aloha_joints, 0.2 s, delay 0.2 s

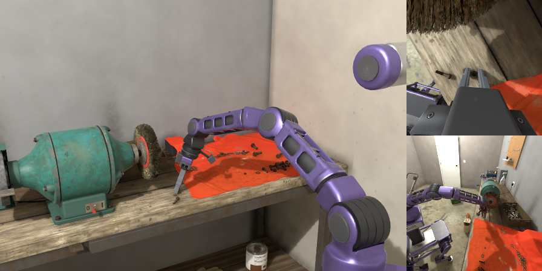R joints 51 60 27 53 -6 60 -46, 613 -384 896, 32 14 -94, 18 -98 -9, 19. Torso joints 75. Camera 110 913 1532, 28 -91 -30, -96 -29 -1
[0.884, 1.055, 0.472, 0.923, -0.108, 1.043, -0.795, 0.23, 0.075]

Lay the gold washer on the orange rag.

[0.865, 1.054, 0.465, 0.892, -0.113, 1.063, -0.784, 0.19, 0.075]
